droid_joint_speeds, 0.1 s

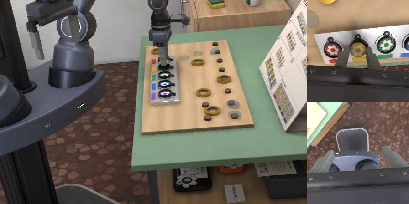R joints 79 -35 84 97 14 89 3, 335 -101 1134, 0 0 -100, 0 -100 0, 110. L joints 27 7 -20 127 -21 33 -3, 245 422 861, 1 0 -100, 46 -89 0, 36. Torso joints 487. Camera 1263 -812 1583, -58 65 -49, 78 62 -9

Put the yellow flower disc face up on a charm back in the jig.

[0.00, 0.00, 0.00, 0.00, 0.00, 0.00, 0.00, 0.00, -0.06, 0.04, -0.01, 0.05, -0.11, -0.05, 0.19, 0.70, 0.000]
